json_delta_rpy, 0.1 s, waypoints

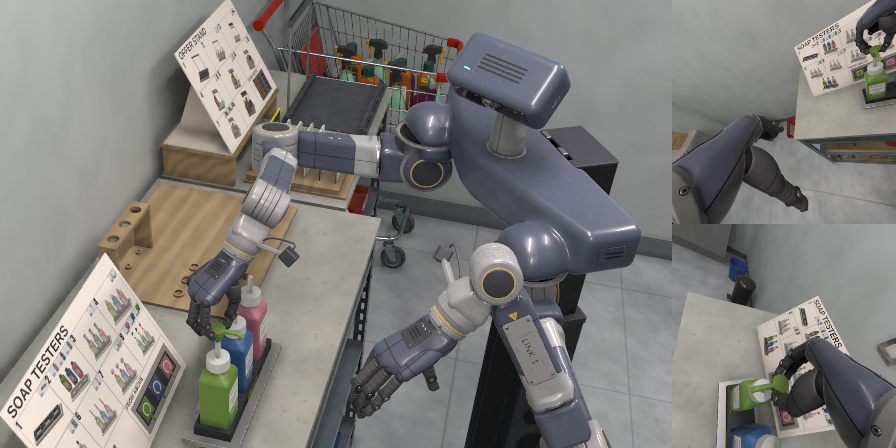R 547 24 256, 0 0 -100, 91 41 0, 21, tips 15 26 124, 24 62 125, 6 63 125, -10 43 56, -22 42 51. L 349 351 381, 0 0 -100, -100 0 0, 96, tips 15 12 123, 21 -106 124, 4 -106 125, -13 -107 122, -28 -104 102. Base. Camera 745 1159 1286, -27 -77 -57, -95 29 6

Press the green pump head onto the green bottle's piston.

{"right": {"position": {"x": -0.3, "y": 0.2, "z": -10.3}, "rotation": {"roll": -0.1, "pitch": 0.1, "yaw": -0.8}, "grip": 0.07, "thumb": {"thumb_x": 2.0, "thumb_y": 19.9, "thumb_z": -6.0}, "index": {"index_x": -1.0, "index_y": -8.0, "index_z": -2.7}, "middle": {"middle_x": -0.2, "middle_y": -10.1, "middle_z": -4.1}, "ring": {"ring_x": 0.4, "ring_y": -1.1, "ring_z": 1.0}, "little": {"little_x": 0.6, "little_y": -0.7, "little_z": 1.0}}, "left": {"position": {"x": 0.1, "y": -0.5, "z": 0.0}, "rotation": {"roll": 0.1, "pitch": -0.1, "yaw": 0.0}}, "base": {"forward": 0.0, "left": -0.3, "turn_left": 0.0}}
